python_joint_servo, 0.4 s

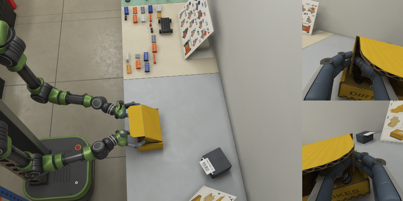R joints -9 -2 98 70 -29 33, 668 -107 920, 98 -6 -19, -8 -99 -12, 0, tips 0 -6 144, 12 9 146, -12 9 146. L joints -16 -2 98 58 -20 45, 664 71 923, 98 11 -19, 14 -98 12, 0, tips 0 8 144, 12 -7 146, -12 -9 146. Torso joints 590. Base. Camera 704 -713 2419, 1 49 -87, 100 -7 -3
right.servo_j([-0.158, -0.040, 1.718, 1.228, -0.505, 0.570])
right.gripper.move(0.000)
right.move_thumb(0.000, -0.006, 0.144)
right.move_index(0.012, 0.009, 0.146)
right.move_middle(-0.012, 0.009, 0.146)
left.servo_j([-0.288, -0.029, 1.717, 1.007, -0.347, 0.785])
left.gripper.move(0.000)
left.move_thumb(0.000, 0.008, 0.144)
left.move_index(0.012, -0.007, 0.146)
left.move_middle(-0.012, -0.009, 0.146)
torso.move(0.590)
base.move(0.000, 0.000, 0.000)

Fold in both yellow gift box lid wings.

right.servo_j([-0.158, -0.040, 1.720, 1.222, -0.510, 0.576])
right.move_thumb(0.000, 0.007, 0.137)
right.move_index(0.012, -0.006, 0.140)
right.move_middle(-0.012, 0.000, 0.142)
left.servo_j([-0.315, -0.053, 1.737, 0.947, -0.316, 0.845])
left.gripper.move(0.003)
left.move_thumb(0.000, 0.011, 0.144)
left.move_index(0.012, -0.009, 0.145)
left.move_middle(-0.012, -0.012, 0.146)
